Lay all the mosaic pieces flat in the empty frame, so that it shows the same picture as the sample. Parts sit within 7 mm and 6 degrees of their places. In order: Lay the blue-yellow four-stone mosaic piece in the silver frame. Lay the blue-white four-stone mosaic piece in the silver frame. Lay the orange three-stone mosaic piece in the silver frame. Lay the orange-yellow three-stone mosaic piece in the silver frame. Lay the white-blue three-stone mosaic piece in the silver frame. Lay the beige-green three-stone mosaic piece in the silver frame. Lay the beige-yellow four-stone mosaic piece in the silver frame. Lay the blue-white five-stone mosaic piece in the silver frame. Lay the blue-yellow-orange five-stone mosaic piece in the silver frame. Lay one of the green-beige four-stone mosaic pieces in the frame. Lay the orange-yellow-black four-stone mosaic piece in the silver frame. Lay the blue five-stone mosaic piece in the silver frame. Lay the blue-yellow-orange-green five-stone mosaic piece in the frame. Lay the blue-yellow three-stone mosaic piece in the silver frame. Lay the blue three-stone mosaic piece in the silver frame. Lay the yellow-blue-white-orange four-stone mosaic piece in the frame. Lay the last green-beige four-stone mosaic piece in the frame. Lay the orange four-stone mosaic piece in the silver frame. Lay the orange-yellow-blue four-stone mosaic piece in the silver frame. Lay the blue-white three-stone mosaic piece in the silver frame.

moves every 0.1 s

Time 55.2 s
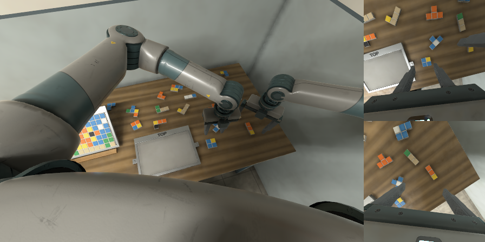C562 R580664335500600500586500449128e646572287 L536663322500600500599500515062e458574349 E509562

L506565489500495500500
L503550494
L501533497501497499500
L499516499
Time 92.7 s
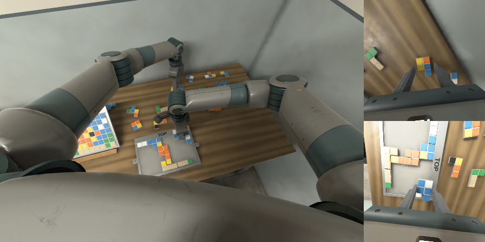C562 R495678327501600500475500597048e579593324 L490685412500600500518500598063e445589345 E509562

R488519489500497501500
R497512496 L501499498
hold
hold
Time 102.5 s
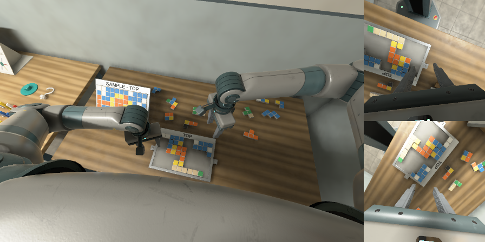C562 R532649321500600500473500596060e617572315 L464669307500600500404500472060e380608311 E509562

B504492529
B502496515
hold
hold
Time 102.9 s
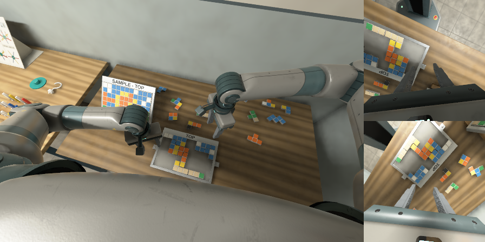C561 R532649321500600500473500596060e616572317 L464669307500600500404500472060e379608309 E509562

hold
hold
hold
hold
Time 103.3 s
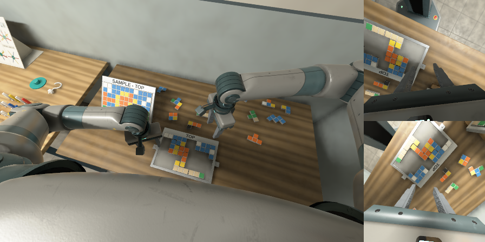C562 R532649321500600500473500596060e616572317 L464669307500600500404500472060e379608309 E509562

L500499500
L498499504500501500500
L496499509500502501500e497488509
L494498516e496481513
L492497521499502502500e495475517
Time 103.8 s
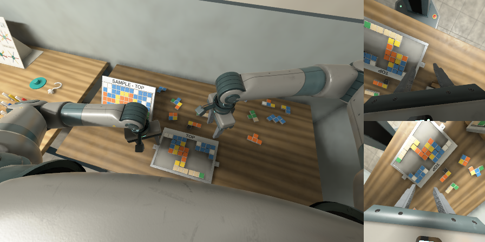C561 R533649321500600500473500596060e617572317 L463669311500600500403500474060e379605312 E509562

L490495526499502502500e493470518
L488493531499502502500e492465520
L486491535500502501500e491462518
L485488537e490460516
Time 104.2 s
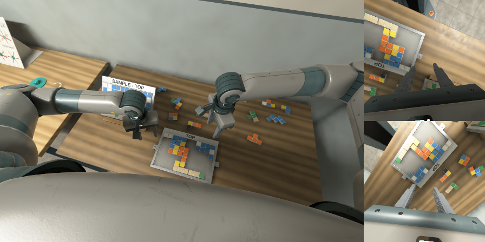C562 R533649321500600500473500596060e617572317 L458667321497600499403497477060e376593318 E509562

L484486538500500500500e490459514
L484484538500499500500e490460512
L485483536500498499500e491463509
L487483533501498499500e491466507
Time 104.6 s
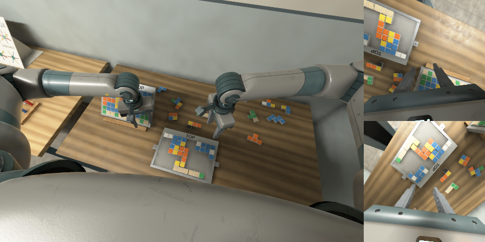C562 R533649321500600500473500596060e617572317 L453662335498600498403497476060e372579322 E509562

L488484529501497498500e494470505
L490486524e494476503
L492489518501498499500e496482502
L496493510
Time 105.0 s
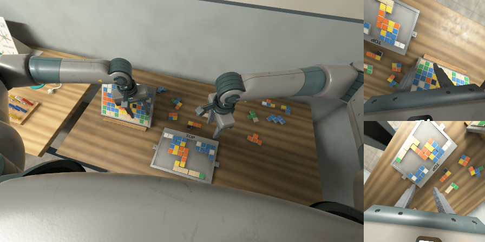C562 R533649321500600500473500596060e617572317 L449657345500600499404500473060e369570323 E509562

L499496504
hold
hold
hold
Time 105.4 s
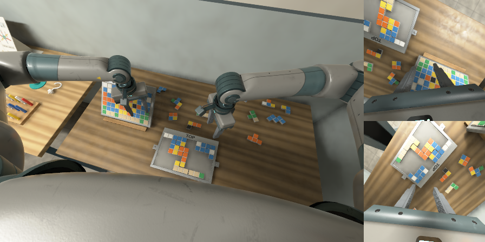C562 R533649321500600500473500596060e617572317 L448656346500600500404500473060e369569323 E509562

R506501502500497500503 L505500499500507500478
R512503505500494500500 L511502498500516500500
R522506511500489500500 L520504498501529500500
R530508516500484500500 L527505497501540500500
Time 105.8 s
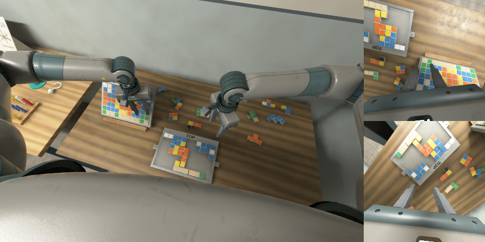C562 R537650324501600500464500593063e620571315 L453658346500600500400500496038e372569325 E509562

R536510520500481500500 L532506497500547500500e529501523
R538510520500480501500 L534507497500551500500e532500524
R538510521501479501500 L535507497500552500500e533499524
R538510521501479500500 L534507496500552500500e533500522
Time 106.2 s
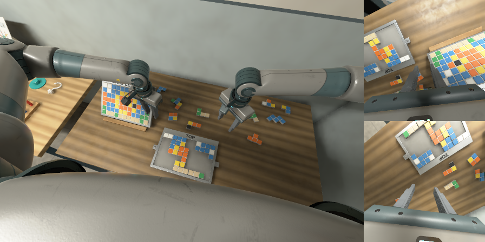C562 R550654331500600500442500581063e629568308 L464660345500600500417500555038e382570333 E509562

R537510521501479500500 L534508496500552500500e535501521
R537511521500479500500 L534508496500552500500e535500520
R538511521500479500500 L534508497501553499500e536498519
R538511521501479500500 L534508497500553499500
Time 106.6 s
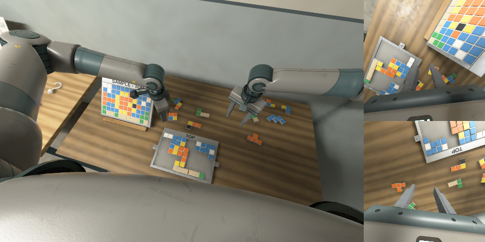C562 R564658339500600499423500564063e635566303 L476663344500600500467500594038e394570341 E509562

R538511521501479500500 L534508497500552500500
R537511521501479500500 L533507497500552500500
R537511521500479500500 L534508496500552500500
R537512521500480500500 L533509497500553499500e540496513
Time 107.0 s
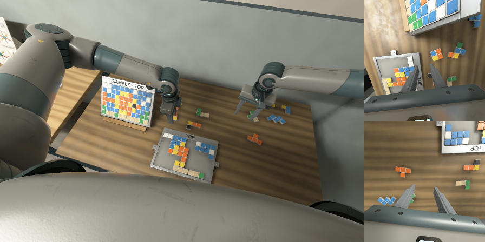C562 R577663347500600499409500542063e639564299 L489667343500600499531501595038e408569346 E509562

R536512521501480500500 L533510497500553499500
R536513520501479500500 L532510497500553499500
R535515520501479500500 L532512497501552500500
R535517520501479499500 L531514497501552500500
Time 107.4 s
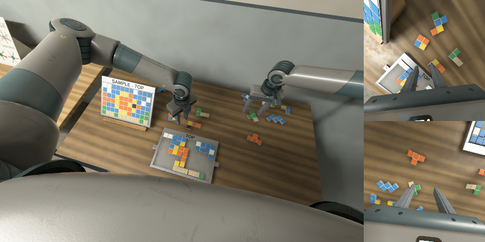C562 R590668355499600500402499517063e641565296 L500671343500600500582500557038e422568350 E509562

R531522518501479499500 L527518497500552500500
R527526515500479499500e493510506 L523521497500552500500e535501503
R519530511500480500500e491514506 L514525498500549500500
R511530507501482500500e490515507 L508525499500545499500
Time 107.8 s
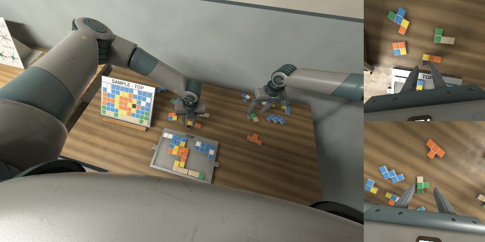C562 R599678361499600499400499492063e639568297 L508679342499600499600501498038e434568352 E509562

R505525503501486500500 L502521499500535499500
R501517500501491499500 L500514499500524499500
R500508500 L499507499501512500500
R499503499500498500500 L499502499
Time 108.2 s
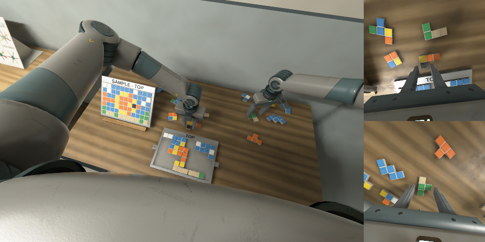C562 R600684361500600500402500482063e637572298 L508684342500600499596500471038e438570351 E509562

R499500499 L499500499500501500500
R499499499500500500500
hold
hold
hold
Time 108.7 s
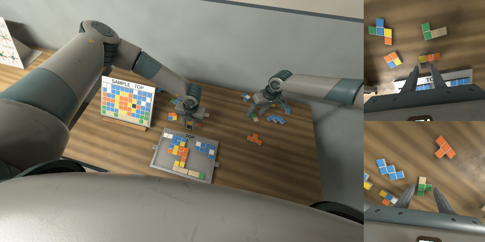C562 R600685361500600500402500481063e637572298 L508684342500600499595500470038e438570351 E509562

hold
R498498499 L498499499
hold
L497499499
R498498500 L498499499
hold
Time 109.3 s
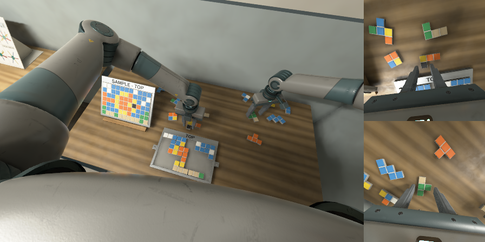C562 R600684361500600500402500481063e637572298 L508684342500600499595500470038e437570351 E509562

hold
hold
R498502500
R497505500500499500500
R497509500
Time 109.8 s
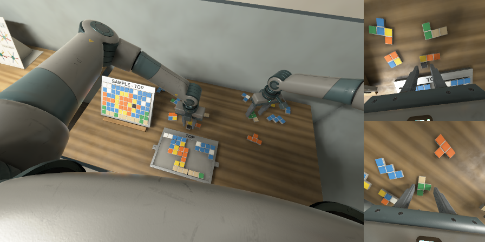C562 R599685362500600500402500481063e636573299 L508684342500600499595500470038e437570351 E509562

R498511500
R499510500
R499507499
R499503499
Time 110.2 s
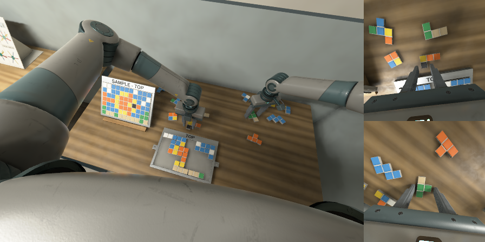C562 R599689362500600499402500481063e635575299 L508684342500600499595500470038e438570351 E509562

R499500499501500500460
R499499499501500500460
R499499499500500500460
R499499499500500500490
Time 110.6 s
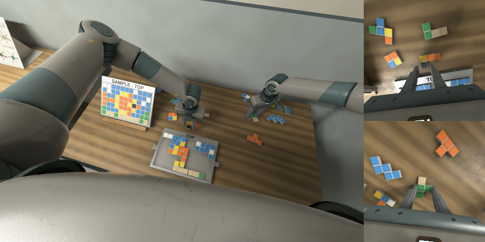C562 R599690362500600500402500481048e635575299 L508684342500600499595500470038e438570351 E509562

R499498499500500500490
R499493499500500500490
R499487499
R498479499500501500500
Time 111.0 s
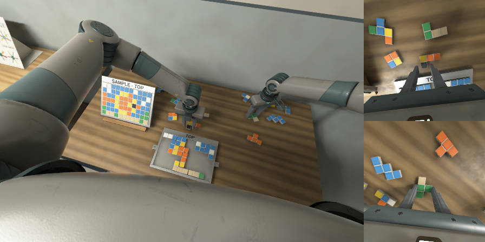C562 R599688362500600500402500480048e636574299 L508684342500600499595500470038e437570351 E509562

R495473495500503500500
R483469482500505500500
R469469467500507500500e510483494
R456476452499508499500
